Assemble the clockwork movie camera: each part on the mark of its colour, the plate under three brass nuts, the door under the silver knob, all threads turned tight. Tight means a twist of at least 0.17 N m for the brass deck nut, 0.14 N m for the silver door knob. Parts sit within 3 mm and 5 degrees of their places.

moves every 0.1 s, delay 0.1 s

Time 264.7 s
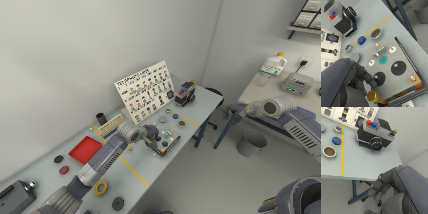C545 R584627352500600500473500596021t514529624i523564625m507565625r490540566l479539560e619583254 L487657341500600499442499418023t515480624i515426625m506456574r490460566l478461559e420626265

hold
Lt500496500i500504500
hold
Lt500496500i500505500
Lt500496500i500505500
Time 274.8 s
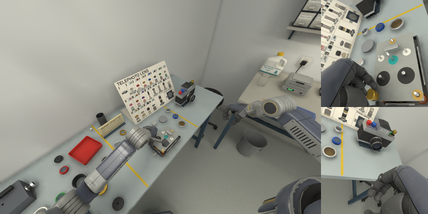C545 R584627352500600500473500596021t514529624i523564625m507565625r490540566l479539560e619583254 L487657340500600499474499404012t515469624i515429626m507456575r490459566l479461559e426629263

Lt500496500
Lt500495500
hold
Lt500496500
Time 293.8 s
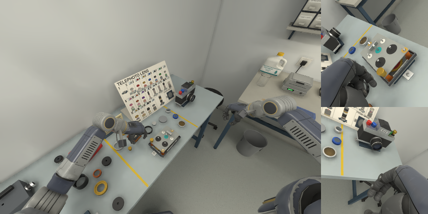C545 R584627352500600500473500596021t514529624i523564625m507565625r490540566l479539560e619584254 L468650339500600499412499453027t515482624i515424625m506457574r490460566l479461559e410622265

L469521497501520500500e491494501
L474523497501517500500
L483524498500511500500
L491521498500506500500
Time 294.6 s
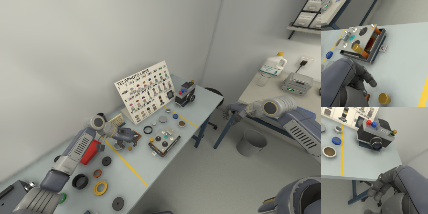C545 R584627352500600500473500596021t514529624i523564625m507565625r490540566l479539560e619584254 L454665338500600500402500482027t515482624i515424625m506457574r490460566l479461559e406620264

hold
hold
L500509499t500495500i500505500
L501518499
L501513499i500505500
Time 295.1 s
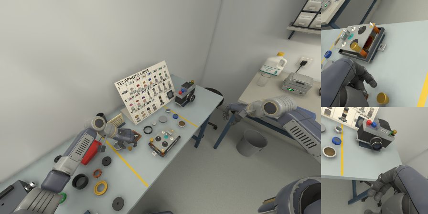C545 R584627352500600500473500596021t514529624i523564625m507565625r490540566l479539560e619584254 L455669338500600500402500482022t515478624i515428626m506457574r490460566l479461559e407621264

Lt500497500i500505500
Lt500497500i500505500
Lt500497500i500505500
Lt500497500i500505500
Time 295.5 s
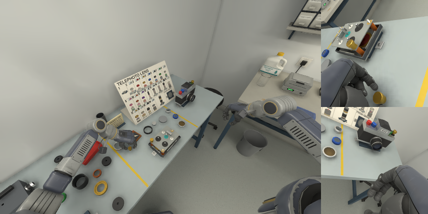C545 R584627352500600500473500596021t514529624i523564625m507565625r490540566l479539560e619584254 L455670338500600500402500482015t515475624i516433626m506457574r490460566l479461559e408621264

Lt500497500i500505500
Lt500497500i500506500
Lt500496500i500506500
Li500506500
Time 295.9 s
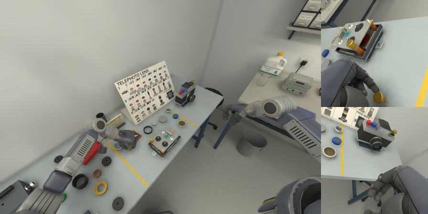C545 R584627352500600500473500596021t514529624i523564625m507565625r490540566l479539560e619584254 L455670338500600500402500482010t515472624i516439626m506457574r490460566l479461559e408621264

Lt500498500i500503499
Lt500494498i501507497m500500498r500500498l500499499
Lt500492498i501507497m500500497r500500497l501500497
Lt500490498i501509498l501499497
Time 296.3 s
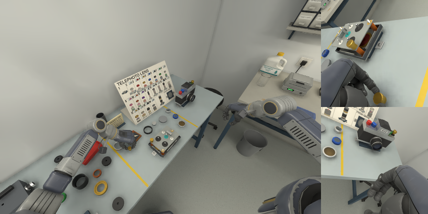C545 R584627352500600500473500596021t514529624i523564625m507565625r490540566l479539560e619584254 L455670338500600500402500482009t515472624i516441625m506456573r490460564l479461558e408621264

Lt501490498i501508498m500500497r500500497
Lt501491498m500500497r500500497l501500498
Lm500500497l500500498
Lm500500497r500500497l500500498
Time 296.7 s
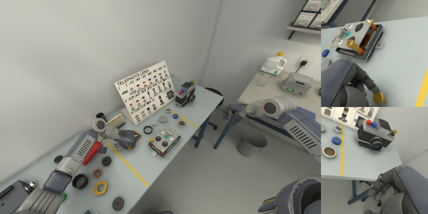C545 R584627352500600500473500596021t514529624i523564625m507565625r490540566l479539560e619584254 L455670338500600500402500482008t515471624i516441626m506456569r490460561l479460555e408621264

L500494499
L500487499m500500497r500499497l500499498
L503479498
L509474497m500500497l500499498
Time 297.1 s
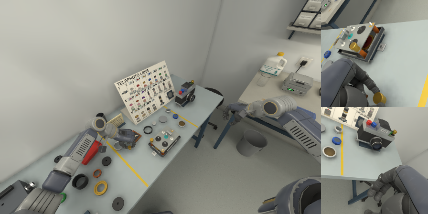C545 R584627352500600500473500596021t514529624i523564625m507565625r490540566l479539560e619584254 L456665338500600500402500482008t515471624i516440626m506456566r490459558l478459553e407620264

L522471495e498494509
L535473493m500499498r500499499l500499499e501494513
L543479492
L547486490
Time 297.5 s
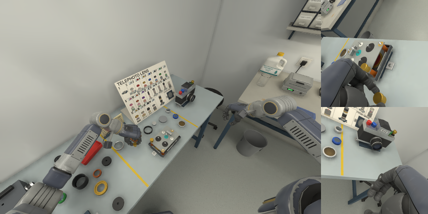C545 R584627352500600500473500596021t514529624i523564625m507565625r490540566l479539560e619584254 L469653336500600500402500482009t515471624i516440626m506455564r490458557l478458551e408618268

L548492490
L548495490500500500500
L544498491
L539500492
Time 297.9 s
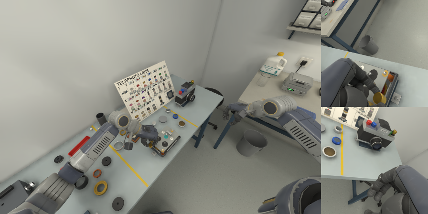C545 R584627352500600500473500596021t514529624i523564625m507565625r490540566l479539560e619583254 L490651332499600500402499482009t515471624i516440626m506455564r490458557l478458551e415619275

L531501493
L522500495e508497509
L510500497
L502500498
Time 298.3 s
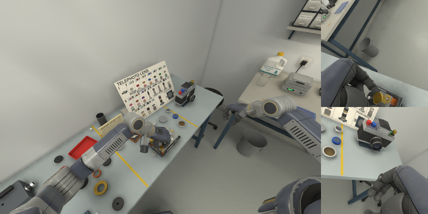C545 R584628352500600500473500596021t514529624i523564625m507565625r490540566l479539560e619583254 L500652330499600500402499482009t515471624i516440626m506455564r490458557l478458551e418618278

hold
hold
L500500499
L501502499
L501504500
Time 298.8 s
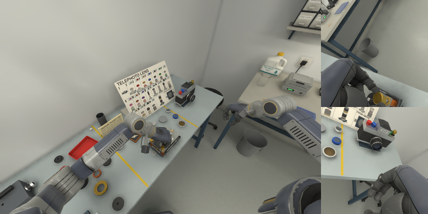C545 R584627352500600500473500596021t514529624i523564625m507565625r490540566l479539560e619584254 L501652330500600500402500482009t515471624i516440626m506455564r490458557l478458551e419618278

L500505500
L499505499
L499504498
L499503498
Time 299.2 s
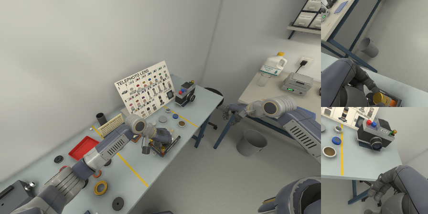C545 R584628352500600500473500596021t514529624i523564625m507565625r490540566l479539560e619584254 L501654330500600500402500482009t515471624i516440626m506455564r490458557l478458551e419619278

L499502499
L499502499
L499502499
L499502499
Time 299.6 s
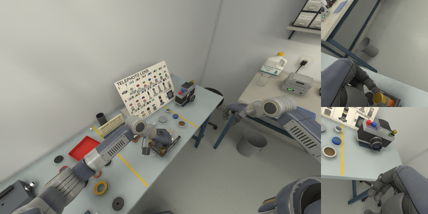C545 R584628352500600500473500596021t514529624i523564625m507565625r490540566l479539560e619583254 L501656330500600500402500482009t515471624i516440626m506455564r490458557l478458551e420619277

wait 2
Lt501495499i501505499m500500501r500500501l500500501
Lt500503500i500497500m500500502r500501502
Lt500505500i500495500m500500503r500501503l500501502
Lm500500503
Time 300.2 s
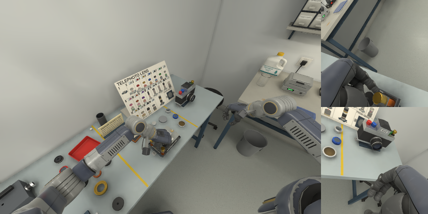C545 R584628352500600500473500596021t514529624i523564625m507565625r490540566l479539560e619584254 L501656330500600500402500482012t515474624i516438626m507455566r490459559l478459553e420619277

L499500499t501502500r500500502l501501502
Li499499500m500500502r500500502
Lt501499500i499501500l501500502
Lt501496500i500504500l500500501
Lt501491499i501509499m500500501r500500501l500500501
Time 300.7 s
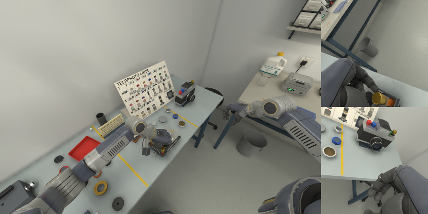C545 R584627352500600500473500596021t514529624i523564625m507565625r490540566l479539560e619584254 L501656330500600500402500482014t516475624i515437626m507455568r491459561l479459555e420619277

Lt501488498i502512498
Lt498490498i502511497m500500501r500500501
hold
Lt497490498i502510497m500500501
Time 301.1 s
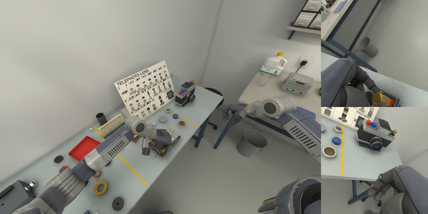C545 R584627352500600500473500596021t514529624i523564625m507565625r490540566l479539560e619584254 L501656330500600500402500482009t515471624i516440626m507455569r491459562l478460556e420619277

Lt496490498i503510497l500500501
Lt496489498i504511497
Lt496488498i504512497
Lt497487498i504512497
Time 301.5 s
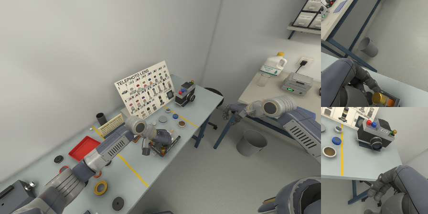C545 R584627352500600500473500596021t514529624i523564625m507565625r490540566l479539560e619584254 L501656330500600500402500482007t510471625i520441626m507455570r491459562l478460557e420619277

Lt498487498i502512497r500500501
Lt500487498i501512496
Lt497497500i503503500
Lt495500500i504500500
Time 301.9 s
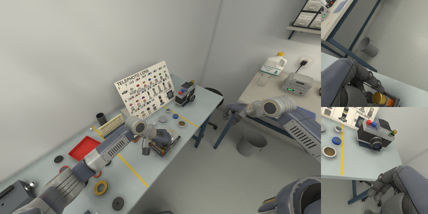C545 R584628352500600500473500596021t514529624i523564625m507565625r490540566l479539560e619584254 L501656330500600500402500482002t503467624i527445626m507455570r491459563l478460557e420619277

Lt496502500i504498500
Lt499504500i500496499m500500501
Lt506507500i495493500
Lt512507500i488492500
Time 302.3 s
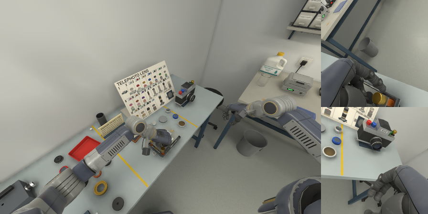C545 R584628352500600500473500596021t514529624i523564625m507565625r490540566l479539560e619584254 L501656330500600500402500482007t502471625i528441626m507455571r491459563l478460557e420619277

Lt514506500i487494500
Lt510501499i491500499
Lt505494499i497506499
Lt502489498i501511498
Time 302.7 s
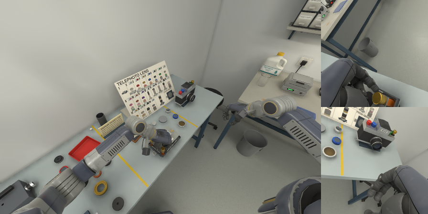C545 R584627352500600500473500596021t514529624i523564625m507565625r490540566l479539560e619584254 L501656330500600500402500482014t515475624i515437626m507455571r491459563l478460557e420619277

Lt501488498i502512498
Lt498490498
Lt497490498i502510497
Lt497490498i503510497
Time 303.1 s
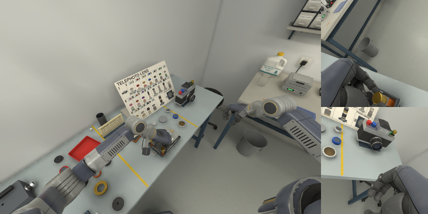C545 R584627352500600500473500596021t514529624i523564625m507565625r490540566l479539560e619584254 L501656330500600500402500482009t515471624i516440626m507455571r491459563l478460557e420619277

Lt496489498i504511497
Lt496488498i504511497
Lt497487498i504512497
Lt498487498
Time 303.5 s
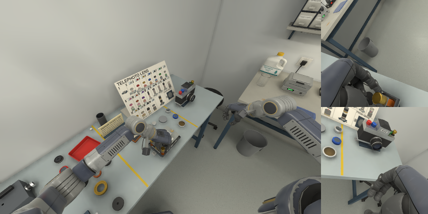C545 R584627352500600500473500596021t514529624i523564625m507565625r490540566l479539560e619584254 L501656330500600500402500482007t510471625i521442626m507455571r491459563l478460557e420619277

Lt499487498i501512497
Lt501487498
Lt495498500i503501500
Lt494501500i504498500
